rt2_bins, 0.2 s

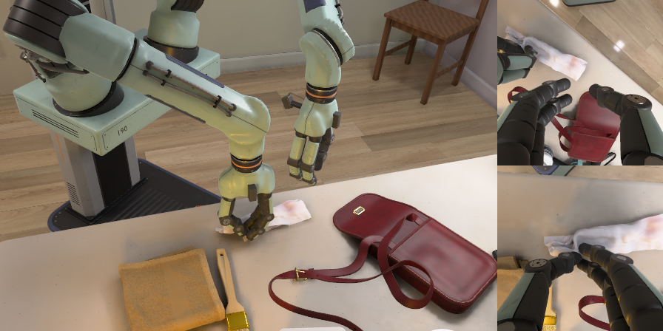R 604 -236 30, 4 -1 -100, 67 75 2, 0, tips 0 -9 177, 15 6 179, -15 5 179. L 673 -87 130, 5 -5 -100, 1 100 -5, 30, tips 0 27 177, 15 -26 178, -15 -25 178. Camera 959 -828 790, -40 65 -64, 84 54 4

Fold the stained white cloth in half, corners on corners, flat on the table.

0 128 130 137 118 120 128 254 128 128 128 128 128 128 128 128 128 128 128 128 128 128 128 205 128 128 128 128 128 128 128 128 128
